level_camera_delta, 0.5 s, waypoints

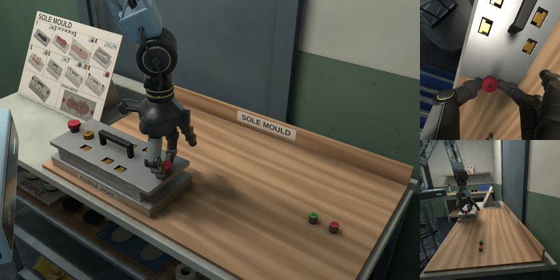R -108 612 829, 0 100 0, 31 0 95, 26, tips 0 -26 176, 30 108 169, 0 23 178, -30 109 170. Base. Camera 729, 0 55 84, 100 0 0

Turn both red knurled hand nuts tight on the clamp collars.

R501499500500566499485t500525490i500487507m500466484r500488506 B500500500
